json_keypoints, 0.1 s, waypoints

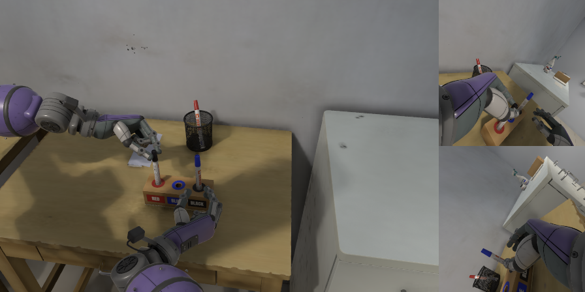R 549 48 841, 54 84 0, 84 -54 -5, 25, tips 15 27 124, 24 67 126, 6 66 125, -10 40 67. L 507 172 894, 25 -83 -50, -96 -29 2, 2, tips 15 -35 125, 16 -60 126, 6 -44 65, -10 -42 58. Base. Camera 280 -439 1428, 43 64 -63, 83 -56 0
{"right": {"points": [483.4, -53.1, 840.3, 530.0, 59.7, 841.7, 567.5, 35.4, 839.5], "thumb": [15.0, 26.7, 124.3], "index": [23.7, 66.8, 125.6], "middle": [6.0, 66.2, 125.3], "ring": [-10.1, 40.3, 66.5]}, "left": {"points": [478.0, 271.4, 953.7, 497.0, 168.4, 894.2, 518.0, 174.8, 893.8], "thumb": [15.0, -34.9, 125.0], "index": [15.7, -59.6, 125.7], "middle": [6.3, -44.1, 65.4], "ring": [-10.0, -42.1, 57.7]}, "base": [0.0, 0.0, 0.000]}

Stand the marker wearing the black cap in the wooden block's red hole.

{"right": {"points": [483.6, -54.1, 840.6, 530.2, 58.7, 841.8, 567.5, 34.6, 839.7], "thumb": [14.6, 27.1, 124.5], "index": [23.6, 66.7, 125.9], "middle": [6.0, 66.4, 125.4], "ring": [-10.2, 39.8, 66.1]}, "left": {"points": [478.1, 271.6, 954.8, 493.7, 167.5, 895.3, 521.4, 176.0, 894.8], "thumb": [15.1, -28.4, 125.0], "index": [14.7, -65.9, 125.6], "middle": [6.3, -44.1, 66.4], "ring": [-9.9, -41.2, 58.5]}, "base": [0.0, -0.6, 0.001]}
